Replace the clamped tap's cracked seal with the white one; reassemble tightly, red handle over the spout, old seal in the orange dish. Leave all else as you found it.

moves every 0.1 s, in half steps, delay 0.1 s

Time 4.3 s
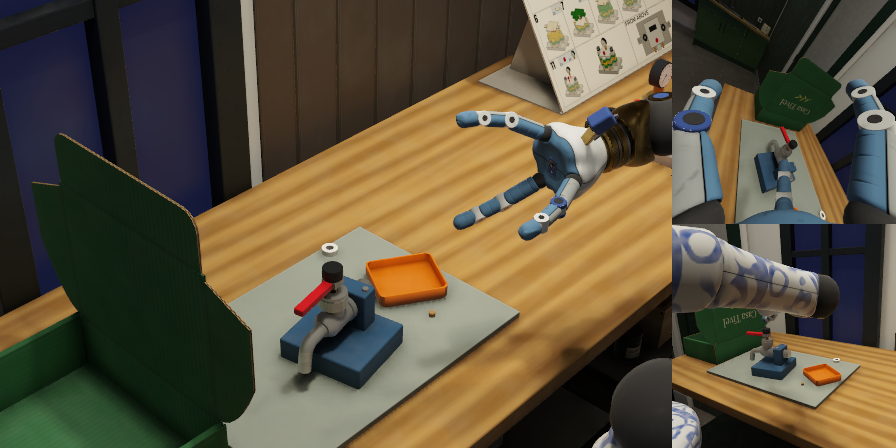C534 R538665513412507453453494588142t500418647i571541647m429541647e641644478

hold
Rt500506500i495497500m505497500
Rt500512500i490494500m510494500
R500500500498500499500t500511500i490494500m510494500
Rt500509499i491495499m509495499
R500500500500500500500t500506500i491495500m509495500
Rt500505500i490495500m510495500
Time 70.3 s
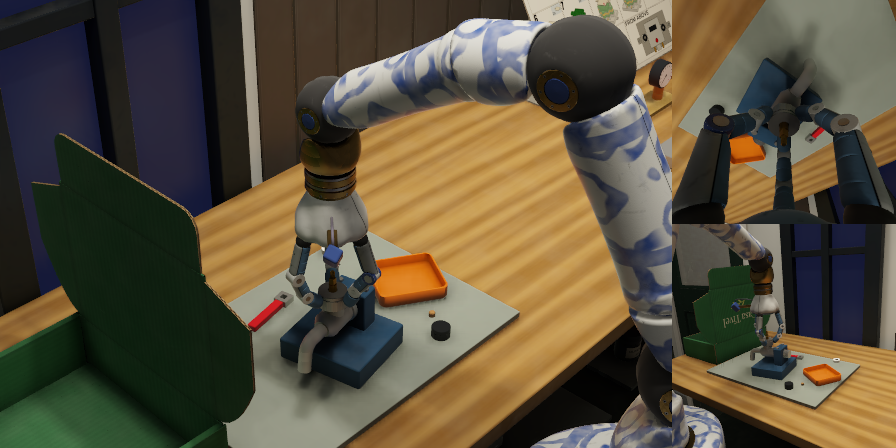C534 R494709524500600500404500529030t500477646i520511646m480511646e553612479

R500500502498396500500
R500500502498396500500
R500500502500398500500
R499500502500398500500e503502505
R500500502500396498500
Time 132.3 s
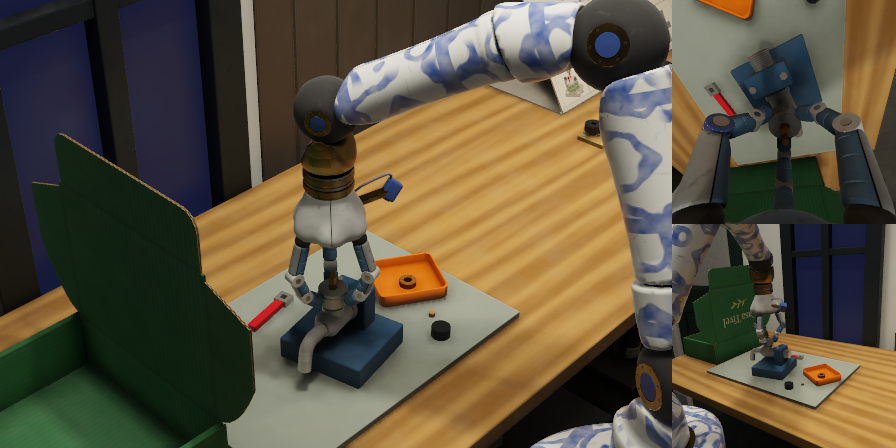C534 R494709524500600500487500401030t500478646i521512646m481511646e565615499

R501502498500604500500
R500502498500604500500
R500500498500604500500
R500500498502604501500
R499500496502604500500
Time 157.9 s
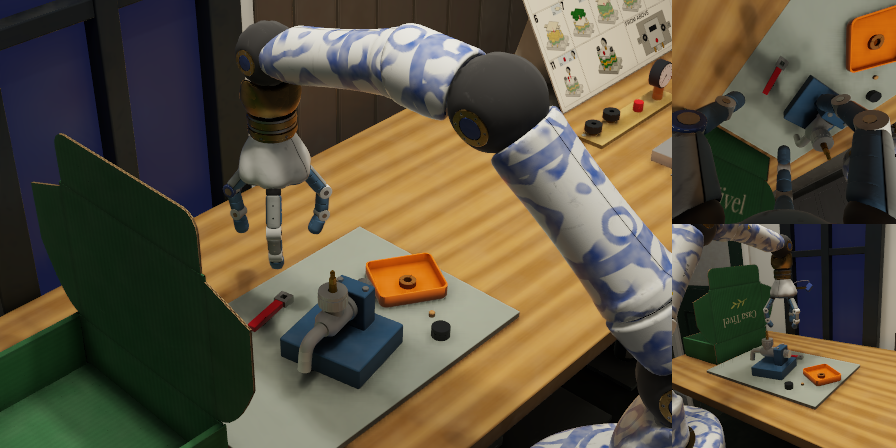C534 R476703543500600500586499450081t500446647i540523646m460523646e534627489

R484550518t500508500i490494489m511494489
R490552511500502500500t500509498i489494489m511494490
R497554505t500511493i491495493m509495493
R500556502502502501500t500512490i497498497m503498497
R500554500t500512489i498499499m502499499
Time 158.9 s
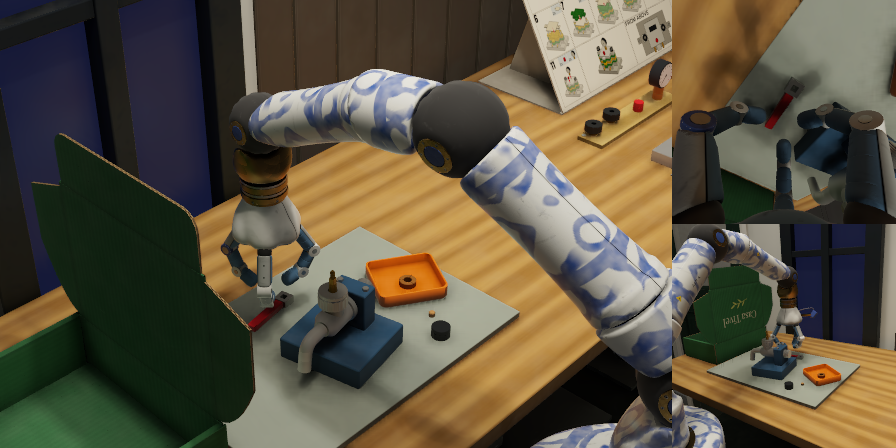C534 R473725546500600500586500448040t500467637i523513632m478513632e528635492

Rt500505496i501501500
hold
Rt500503499i498499499m501500499
Ri500501500m500501500
Rt500501500i500500501
Ri501500500m499500500
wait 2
R500512500500502500500
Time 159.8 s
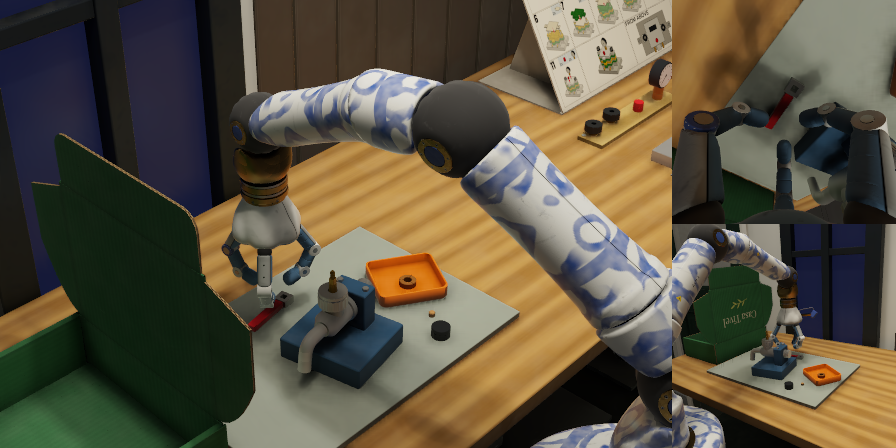C534 R473725546500600500586500448038t500473633i523513632m477513632e528635492

R500524500
R500534500498502500500
R502538500498504500500
R502532500
R500522500
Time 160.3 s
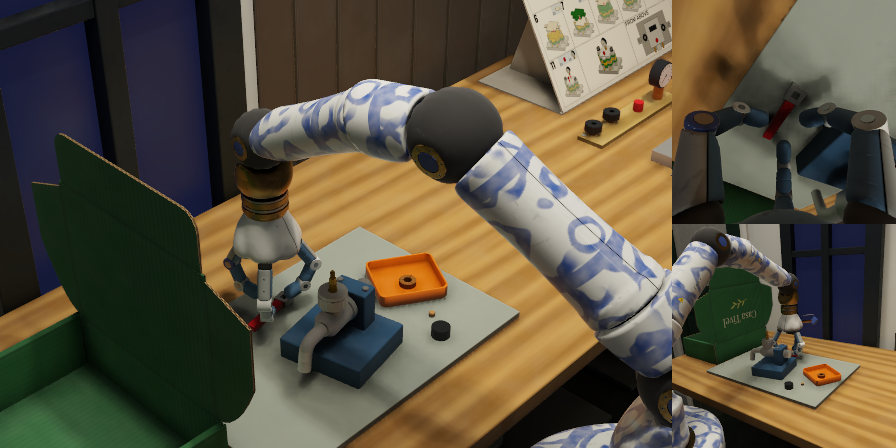C534 R473733546500600499584500446038t500473633i524513632m476513632e526638494

R500516500
R500514500
R500508500
Rt500503500i498499500m502499500
Rt500508500i493496500m507496500
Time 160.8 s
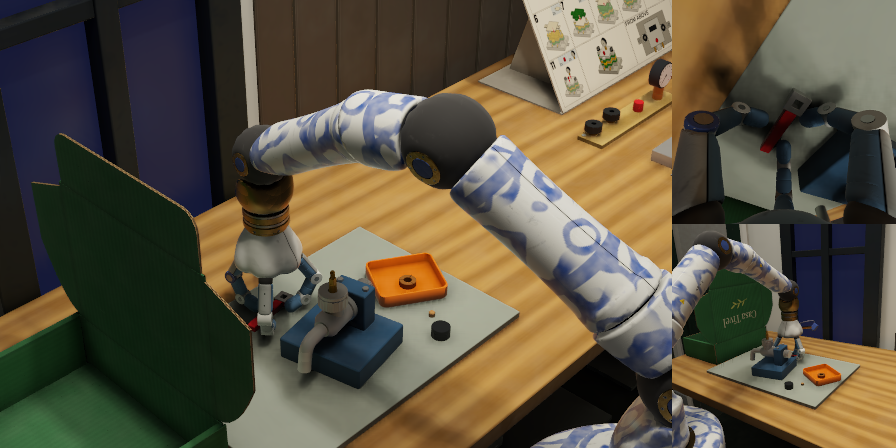C534 R473737546500600499584500446038t500473633i524513632m477513632e525639494

R500500500500502498500t500512500i490495500m510494500
Rt500502500i497499500m503499500
Rt500500499i497499498m503499498
Rt500502497i496497496m505497496
Rt500506497i492495495m509495495
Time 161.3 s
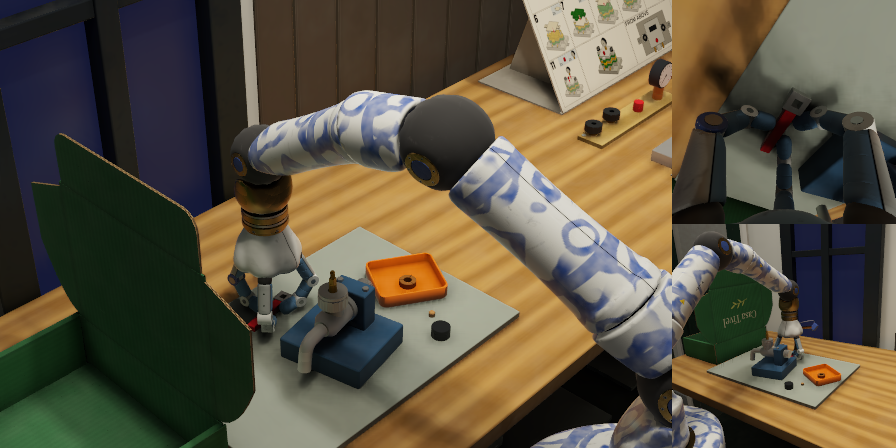C534 R473737546501600499584499445022t500481632i516510631m484510632e525640494

Rm507496496
Rt500506498
Rt500506497m503496498
Rt500507497i497496499
Ri497495499m503495499
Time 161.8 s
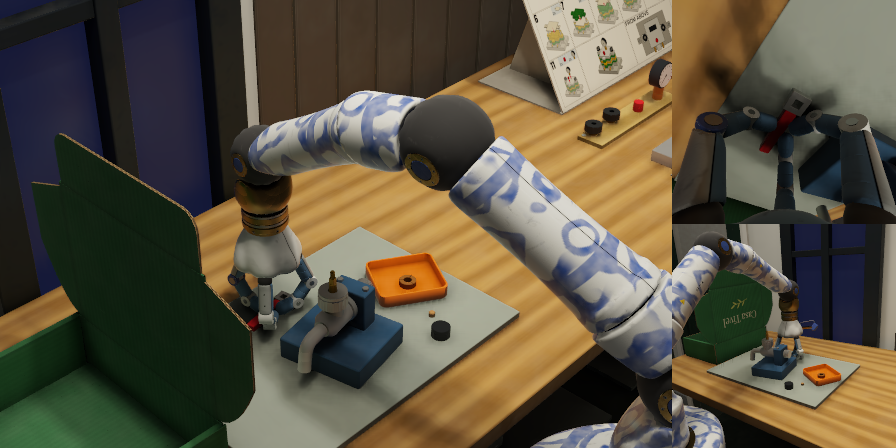C534 R473737546501600499584499445013t500483631i511508629m490508629e525640494

hold
hold
Ri496496497m504496497
hold
hold
R500492500
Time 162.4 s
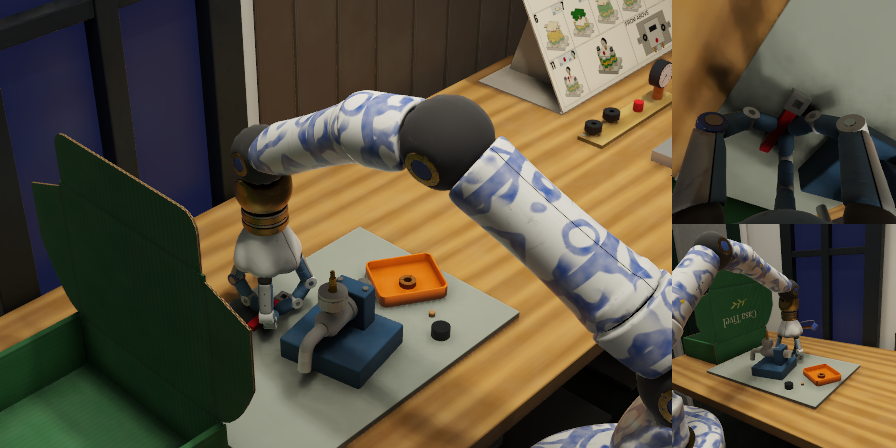C534 R473737546501600499584499445012t500483632i509508630m491508630e525640494

R500480500
R500464500
R500448500
R500422502
R502400500
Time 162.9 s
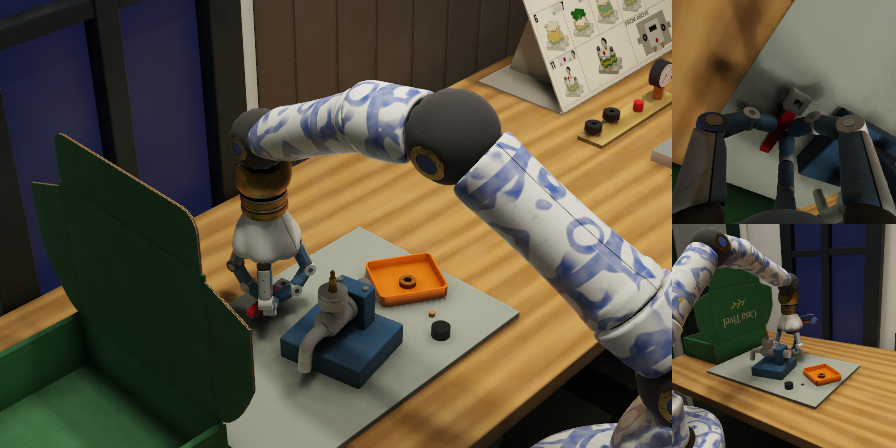C534 R473727546501600499584499445011t500483632i509508630m491508630e528635492

R506390490e530462487
R511392475500498500500e534456480
R522406452
R533424429
R539446413
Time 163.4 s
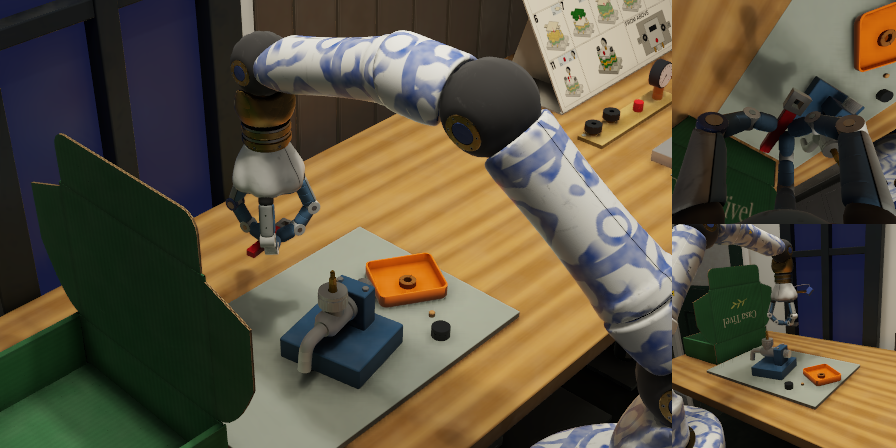C534 R477700538500600500584500446011t500483632i509508630m491508630e539621483

R543466404e555446426
R543484402500498498500i498495497m502495497e544458418
R539496411e538470423
R526516445e518486455
R511530479e498500484
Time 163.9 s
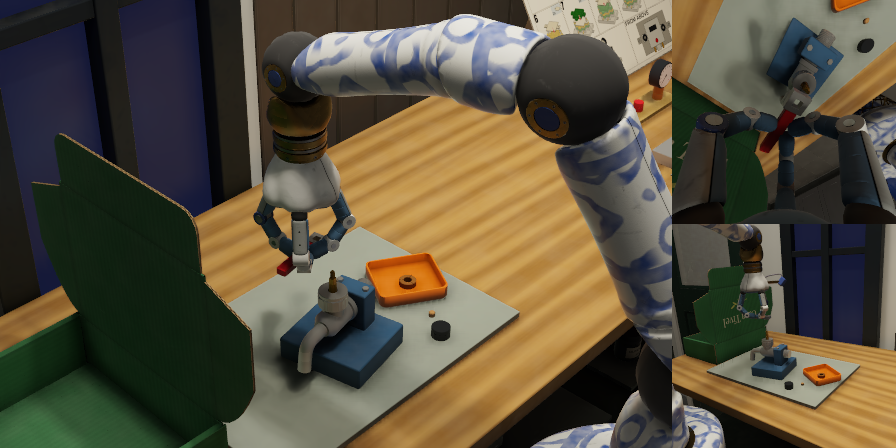C534 R488693514500600500585501447011t500483632i509508630m491508630e551611465

R501522496
hold
hold
hold
hold
hold
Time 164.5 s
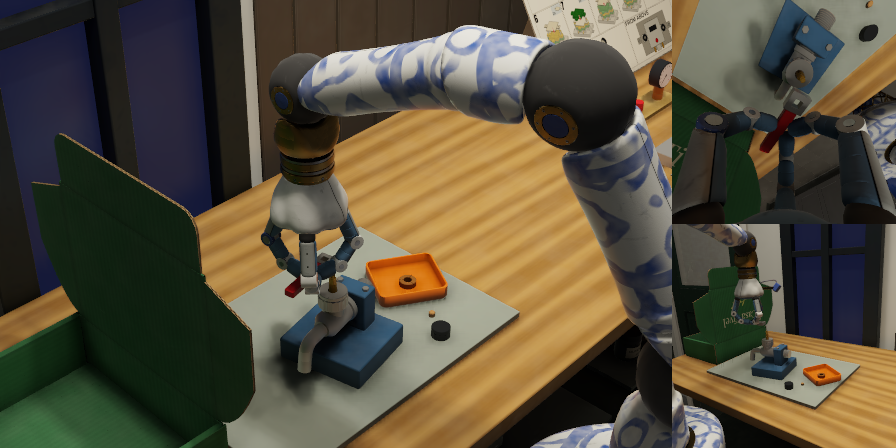C534 R488697513501600500585499447011t500483632i509508630m491508630e550611465

hold
R504508507
R509514514
R510516516
R507518513500500502500
R504516507
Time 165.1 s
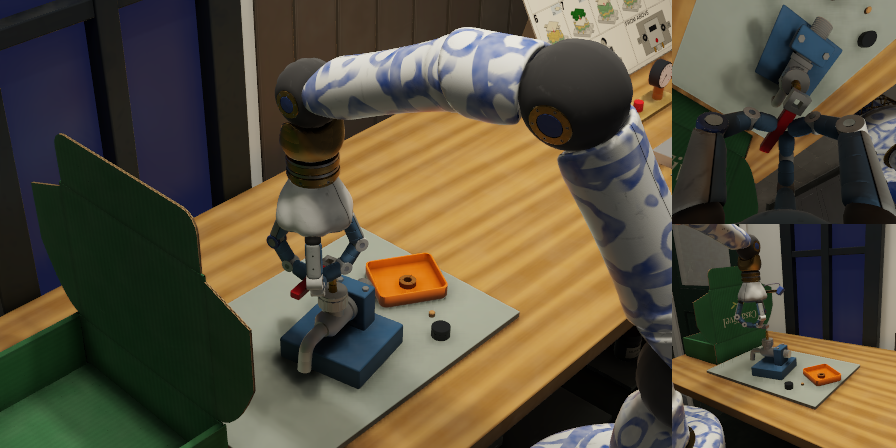C534 R490701516500600500585500447011t500483632i509508630m491508630e549612466

R501514504
R500514500m501494497
R500512500m502495497
R500506500
hold
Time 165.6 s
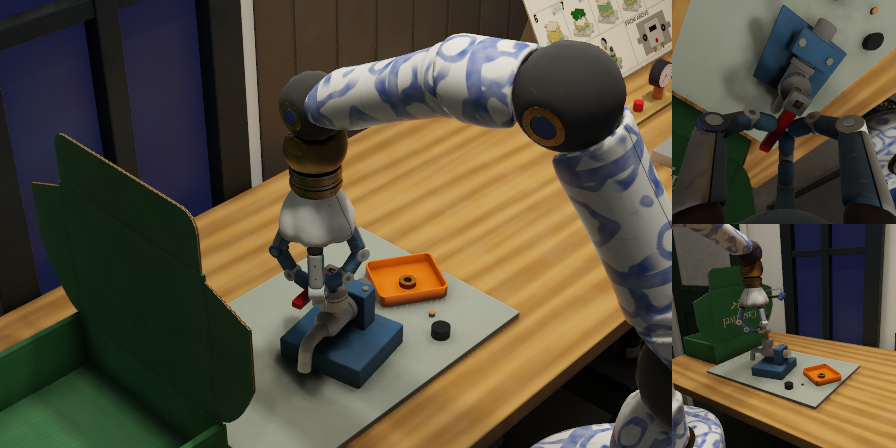C534 R490704516500600500585500447011t500483632i509508629m491508630e548613466

R500502500
hold
hold
R502500500
hold
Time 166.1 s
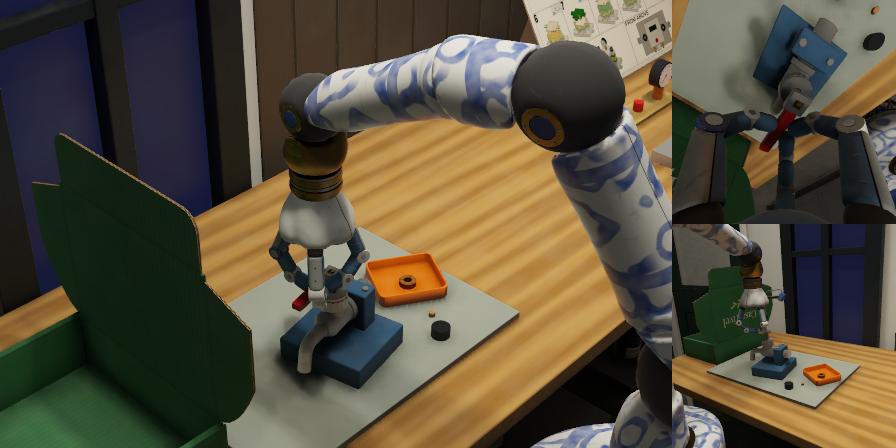C534 R490704516500600500585500447011t500483632i509508629m491508630e548613466

R500502502
R500504500
R500506500
R500506500
hold
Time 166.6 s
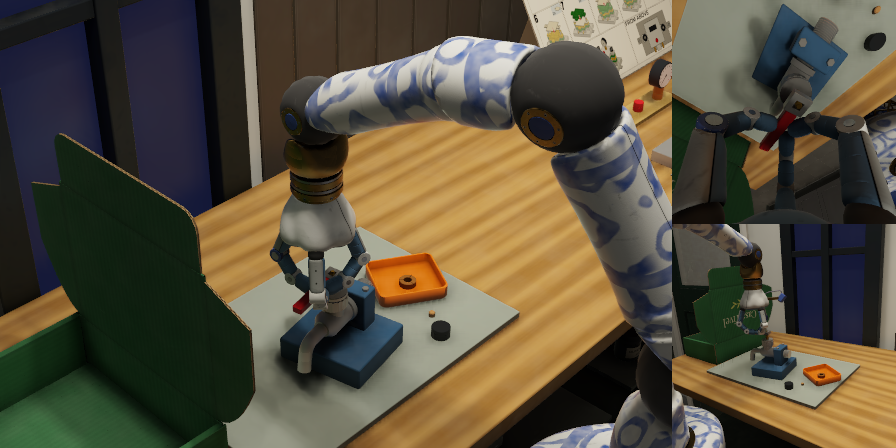C534 R490706516500600500585500447011t500483632i509508629m492508630e547613466

hold
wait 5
R500502498
R500504498
R498504500t500505497i499496499m501497498
Rt500502499i500499499m500499499
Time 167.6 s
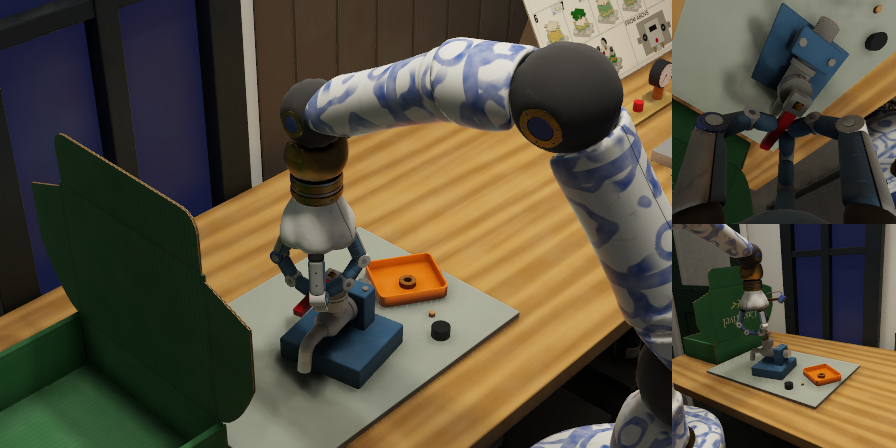C534 R490706516500600500585500447011t500483632i508508629m492508630e547613466

Rt500499500i501500500m499500500
Rt500498500i501500500m498501500
Rt500498500i502501500
Rt500498499i503501500m497501500
Rt500495500i506503501m493503501
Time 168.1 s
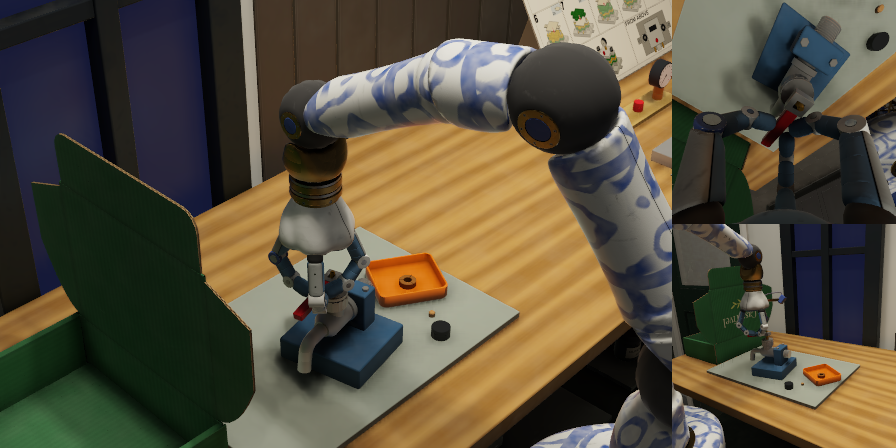C534 R490707516500600500585500447015t500481632i510510629m490509630e547613466

Rt500493500i510503502m490504502
Rt500495501i509503503m491503503
Ri507502502m494502502
Rm496501501
Ri502500501
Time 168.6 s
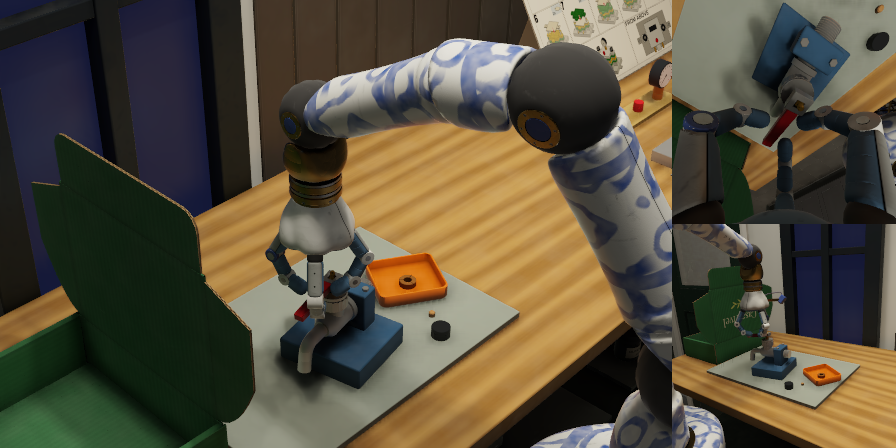C534 R490707516500600500585500447034t500474633i521513632m479513632e547613466

hold
hold
R502490500
R502476500i501500500
R500456500
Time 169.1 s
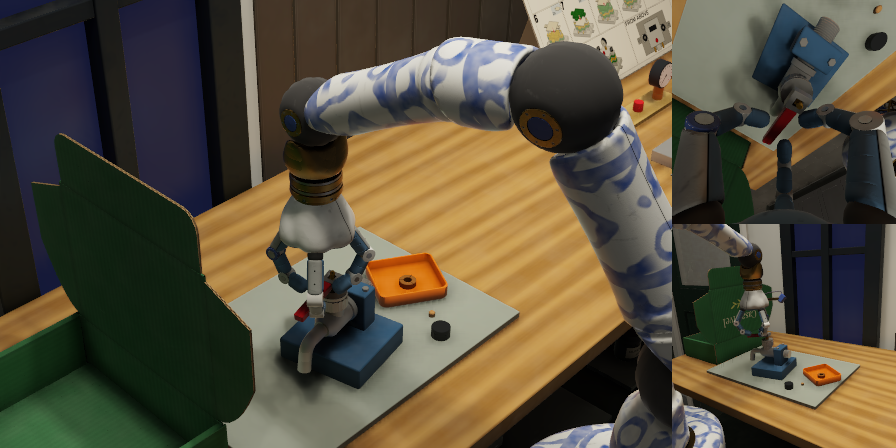C534 R490704516500600500585500447036t500474633i522513633m478513632e548612466

R498442500
R500448500
R502464500
R500482500
hold
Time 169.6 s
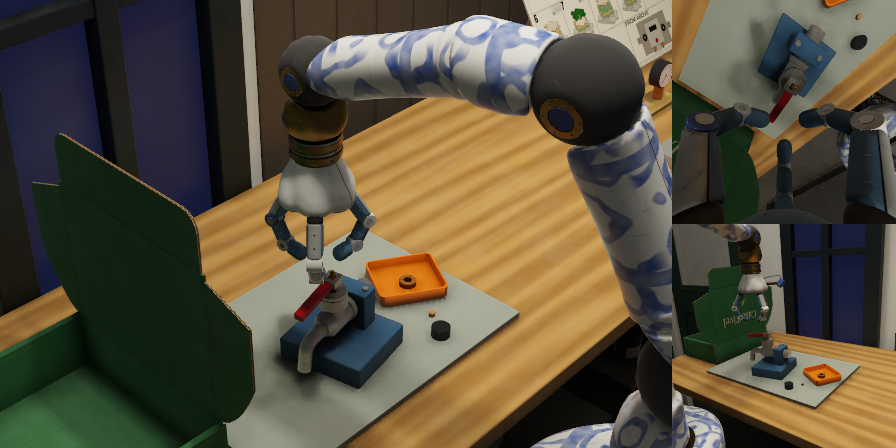C534 R490693516500600500585500447036t500474633i523513633m478513632e552611466

R500500500
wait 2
Rt500498502i501500502m498500502
Rt500488509i511506509m489506509
Rt500469515i528516515m472516515
Rt500456512i536521513m464521513
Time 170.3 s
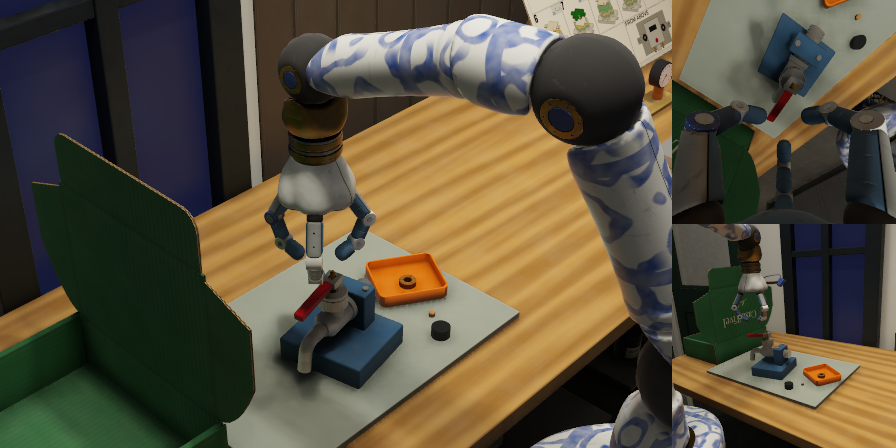C534 R490693516500600500585500447063t500460643i534520643m466520642e551611466

Rt500459504i533519505m467519505
Rt500474499i523513499m477513499
Rt500489498
hold
hold
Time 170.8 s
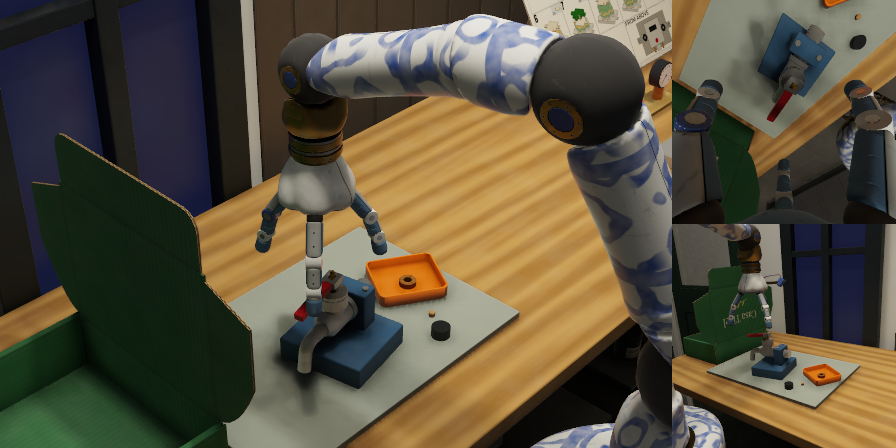C534 R490693516500600500585500447142t500418647i571541647m430540647e551611466

R510502506500488500500t500505500i496498500m504498500
R523504511498472500500t500511500i491495500m509495500
R542506521498448500500t500511499i491495499m509495499
R558508528500426500500t500509499i492495499m508495499
R567510534500414500500t500506499i491495499m509495499
